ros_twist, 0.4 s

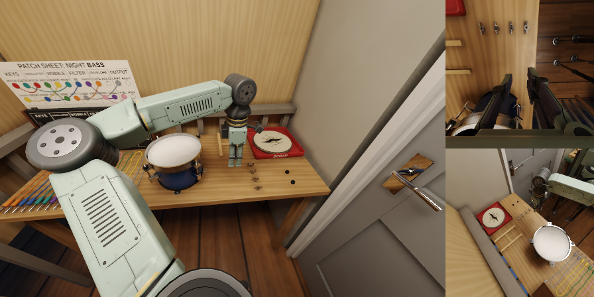R 610 -174 164, 0 1 -100, -98 22 1, 29. Head -16 39. Camera 238 -24 533, 75 -21 -63, -28 -96 0

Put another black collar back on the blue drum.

twist: {linear: {x: -0.054, y: -0.243, z: -0.100}, angular: {x: 0.00, y: -0.01, z: -0.34}}
gripper: {position: 0.029}
head: {pan: 0.00, tilt: 0.00}
